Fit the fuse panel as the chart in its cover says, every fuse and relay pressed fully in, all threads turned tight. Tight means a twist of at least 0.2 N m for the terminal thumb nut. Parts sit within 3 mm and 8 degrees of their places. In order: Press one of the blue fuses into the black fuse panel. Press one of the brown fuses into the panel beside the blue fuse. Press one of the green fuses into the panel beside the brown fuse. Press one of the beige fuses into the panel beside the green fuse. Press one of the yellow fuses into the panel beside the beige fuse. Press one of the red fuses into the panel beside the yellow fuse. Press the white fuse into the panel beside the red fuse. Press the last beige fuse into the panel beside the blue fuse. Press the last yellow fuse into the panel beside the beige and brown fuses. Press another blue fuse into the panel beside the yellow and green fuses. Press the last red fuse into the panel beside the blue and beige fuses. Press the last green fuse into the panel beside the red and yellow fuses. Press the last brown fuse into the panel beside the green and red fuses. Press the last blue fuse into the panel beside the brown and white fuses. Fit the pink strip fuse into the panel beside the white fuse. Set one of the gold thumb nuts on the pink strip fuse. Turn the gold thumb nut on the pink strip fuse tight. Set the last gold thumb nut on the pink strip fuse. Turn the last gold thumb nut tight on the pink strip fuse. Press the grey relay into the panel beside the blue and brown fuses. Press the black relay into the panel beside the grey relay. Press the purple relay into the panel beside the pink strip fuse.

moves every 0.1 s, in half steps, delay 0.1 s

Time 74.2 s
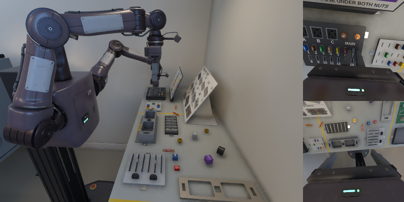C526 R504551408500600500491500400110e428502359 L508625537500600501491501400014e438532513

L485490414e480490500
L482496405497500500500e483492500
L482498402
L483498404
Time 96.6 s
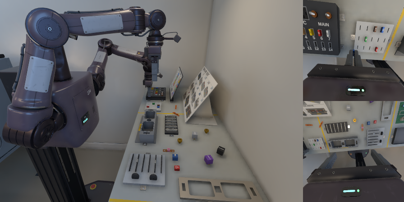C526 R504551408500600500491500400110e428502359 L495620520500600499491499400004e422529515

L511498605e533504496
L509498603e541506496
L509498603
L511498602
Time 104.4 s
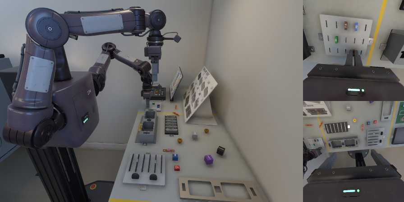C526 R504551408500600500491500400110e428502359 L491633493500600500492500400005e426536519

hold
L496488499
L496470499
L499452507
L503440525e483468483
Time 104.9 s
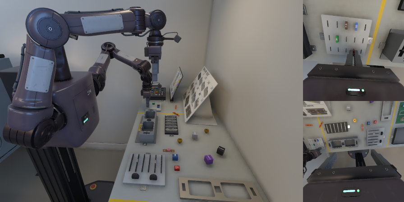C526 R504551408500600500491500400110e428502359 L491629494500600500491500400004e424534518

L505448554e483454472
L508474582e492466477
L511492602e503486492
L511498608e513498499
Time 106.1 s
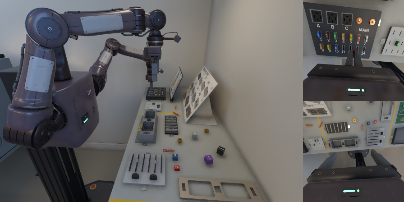C526 R504551408500600500491500400110e428502359 L499621554500600500491500400004e437531513

L499522518
hold
hold
L497498497
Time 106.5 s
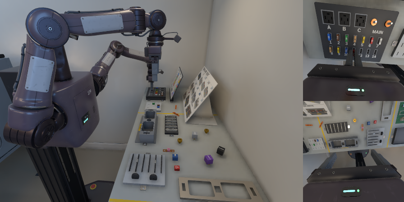C526 R504551408500600500491500400110e428502359 L499624558500600500491500400004e438533514

hold
hold
hold
hold
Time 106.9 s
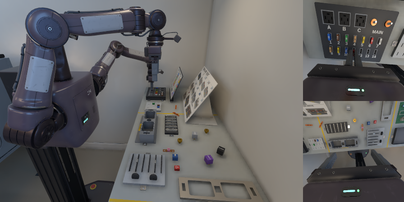C526 R504551408500600500491500400110e428502359 L499624558500600500491500400004e438533514

hold
L496496496
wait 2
L497496497
hold
L497498497
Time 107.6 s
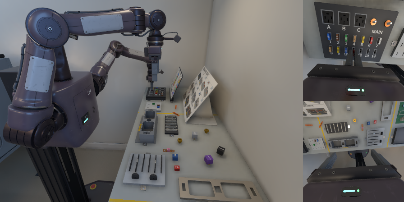C526 R504551408500600500491500400110e428502359 L499624558500600500492500400004e438533514

L497502497
L497508497
L497508497
L497508497
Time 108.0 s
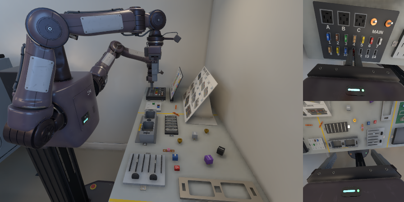C526 R504551408500600500491500400110e428502359 L499626558500600500492500400004e438534514

L497512497
L497520497
L497526497
L496532499
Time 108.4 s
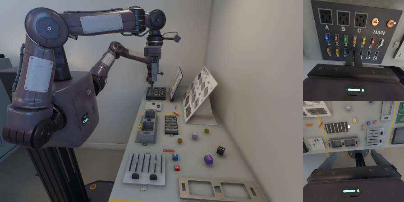C526 R504551408500600500491500400110e428502359 L499628558501600501492501400004e438535515

L496528499
hold
hold
hold
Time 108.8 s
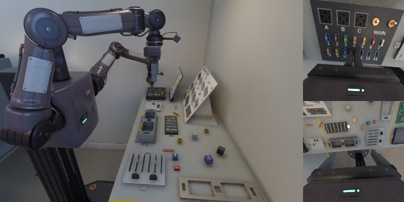C526 R503551408500600500491500400110e429502359 L499628558501600501492501400004e439536515

L496514499
L497500497500500500510
L497498497
hold
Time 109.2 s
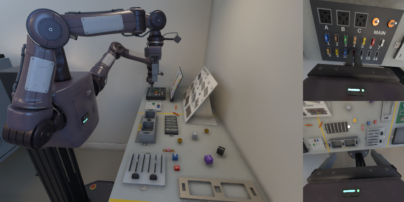C526 R504551408500600500491500400110e429502359 L499628558500600501492501400004e438535515

hold
hold
L497496497
hold
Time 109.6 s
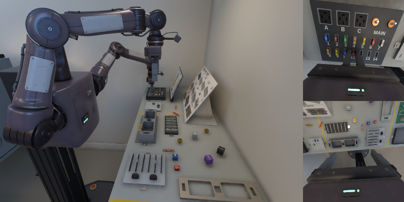C526 R504551408500600500491500400110e428502359 L499628558500600501492501400014e438535515

hold
hold
L497482497
L497468489
L499470459
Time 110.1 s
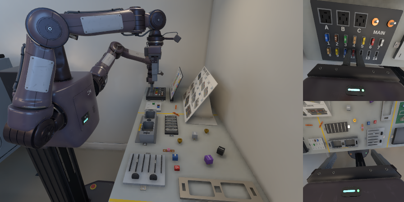C526 R504551408500600500491500400110e428502359 L499627558500600501492501400014e437534515

L500482429
L502490411
L502496402
L500498401
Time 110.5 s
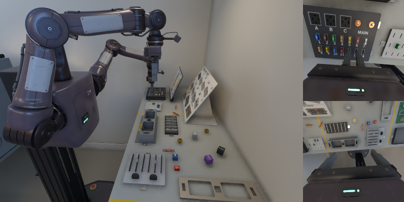C526 R504551408500600500491500400110e428502359 L500622545501600501492501400014e432531514

L502498402499502501500
L502500402e501494496
L502500402
L502500402
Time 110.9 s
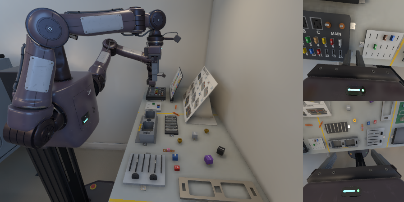C526 R504551408500600500491500400110e428502359 L501623524500600501491501400014e429530514

L500506412
L500522443
L500538475
L499542493
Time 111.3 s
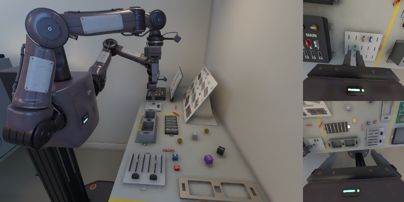C526 R504551408500600500491500400110e428502359 L502625506500600501491501400014e431530514

L497536497
L496518499
hold
hold
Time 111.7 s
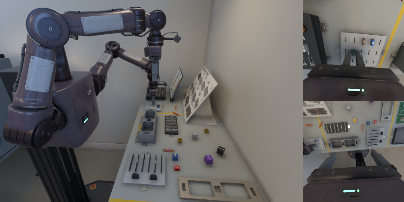C526 R504551408500600500491500400110e428502359 L502633506500600501491500400014e433534516

hold
hold
hold
L499500499
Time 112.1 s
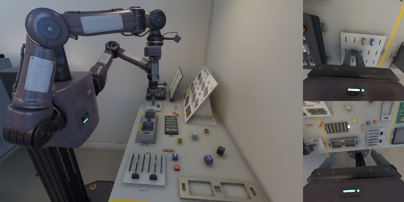C526 R504551408500600500491500400110e428502359 L502632506500600500491500400014e433534516

L500500500
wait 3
L496498499500500500486
hold
hold
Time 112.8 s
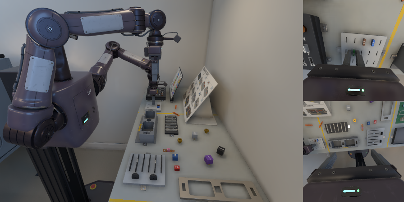C526 R504551408500600500491500400110e428502359 L502633506500600500491500400014e433534516

hold
hold
hold
L499488499
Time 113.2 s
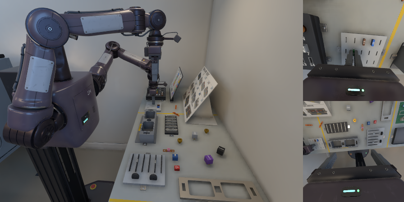C526 R504551408500600500491500400110e428502359 L502633506500600500491500400004e433534516

L499474499
L497454506
L496438516
L494444537e487474487
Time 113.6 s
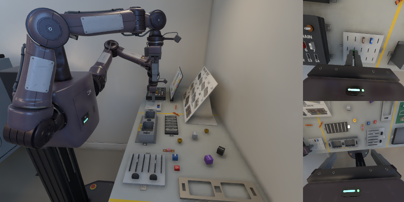C526 R504551408500600500491500400110e428502359 L502626507500600500491500400004e432532515

L493472569e492486491
L491492590e499498499
L490500598e504504501
L493498598e511504500
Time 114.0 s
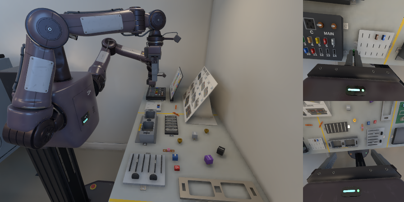C526 R504551408500600500491500400110e428502359 L501620526500600500491500400004e429529514

L490498595e518504499
L491498590
L493498586
L491506568
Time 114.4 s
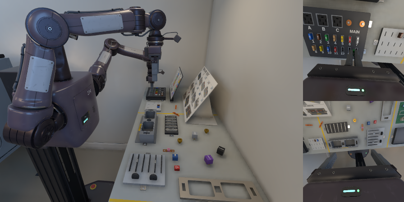C526 R504551408500600500491500400110e428502359 L499621544500600500491500400004e431530514

L494520540
L496520516
L497508503
hold
